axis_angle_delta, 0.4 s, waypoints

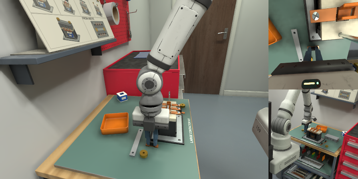R 515 87 836, -1 0 -100, -100 -5 1, 13. Base. Camera 429 458 1199, 31 -86 -40, -95 -31 -7

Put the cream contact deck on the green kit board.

position: 0.0 0.0 0.0; rotation: -0.69 -0.72 0.02 0.5; gripper: 2.8
